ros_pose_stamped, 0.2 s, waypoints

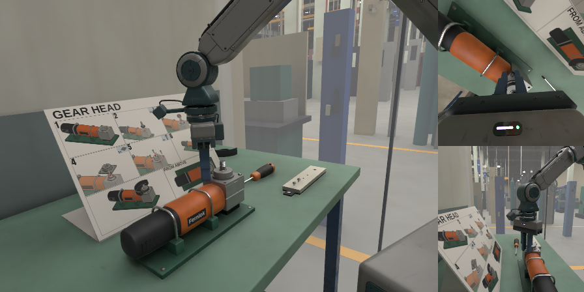R 497 283 103, 1 0 -100, 91 -42 1, 15. Base. Camera -15 522 313, 85 -46 -25, -49 -87 -6
pose: {position: {x: 0.4972, y: 0.2834, z: 0.1032}, orientation: {x: 0.841, y: 0.540, z: 0.002, w: 0.004}}
gripper: {position: 0.0150}
base: {forward: 0.0000, left: 0.0000, turn_left: 0.000}

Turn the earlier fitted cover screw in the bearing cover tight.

pose: {position: {x: 0.5049, y: 0.2725, z: 0.1041}, orientation: {x: 0.841, y: 0.541, z: -0.004, w: 0.000}}
gripper: {position: 0.0130}
base: {forward: -0.0003, left: 0.0000, turn_left: 0.003}
